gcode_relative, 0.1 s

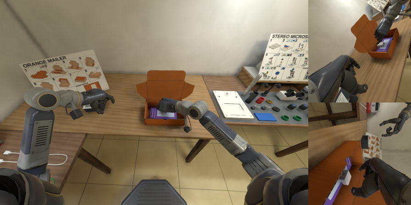R 544 -60 846, 74 7 -67, -3 100 7, 38, tips 15 10 124, 15 83 125, 6 43 74, -10 40 66, -21 38 59. L 460 231 941, 18 -12 -98, -76 61 -22, 36, tips 15 -12 124, 15 -82 125, 7 -44 74, -10 -41 66, -22 -40 59. Base. Head 0 48. Camera 112 0 1361, 67 0 -74, 0 -100 0

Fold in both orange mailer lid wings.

T1 G91 G1 X-0.2 Y0.3 Z0.8 A0.0 B0.0 C0.0 S38.8
T2 G91 G1 X0.0 Y0.0 Z0.0 A0.0 B0.0 C0.0 S30.0
T2 M100 (thumb) 0.3 -5.6 0.0
T2 M100 (index) 0.0 5.9 0.0
T2 M100 (middle) -0.2 0.0 -1.2
T2 M100 (ring) 0.0 0.1 -1.3
T2 M100 (little) 0.8 0.1 -0.9
